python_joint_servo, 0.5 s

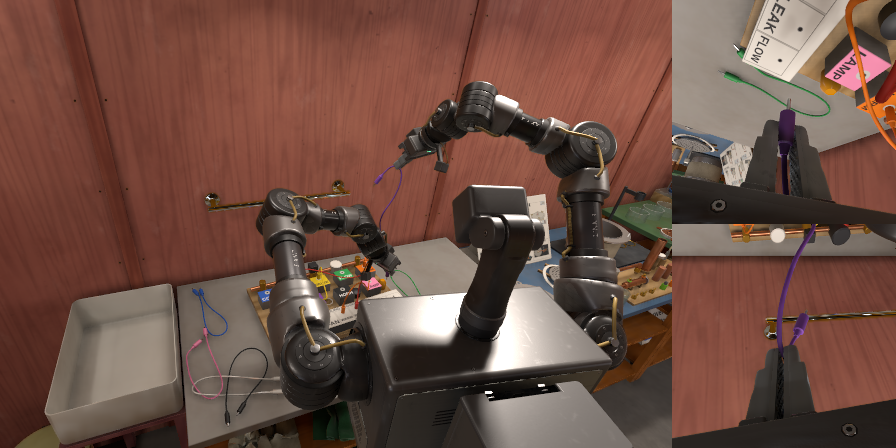R joints 139 15 -99 84 -68 18 140, 602 -51 541, 57 30 -76, -47 88 -1, 3. L joints 103 8 -111 94 -39 -6 119, 588 -70 176, 32 -50 -81, 84 54 0, 11. Torso joints 720. Camera -329 333 922, 84 -19 -51, -18 -98 7
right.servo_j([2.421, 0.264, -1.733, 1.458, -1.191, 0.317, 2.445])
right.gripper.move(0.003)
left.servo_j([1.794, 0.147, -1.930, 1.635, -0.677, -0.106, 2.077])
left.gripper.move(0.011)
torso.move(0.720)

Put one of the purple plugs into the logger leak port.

right.servo_j([2.293, 0.335, -1.753, 1.712, -1.106, 0.114, 2.579])
right.gripper.move(0.000)
left.servo_j([1.662, 0.175, -2.003, 1.661, -0.538, -0.246, 1.983])
left.gripper.move(0.000)
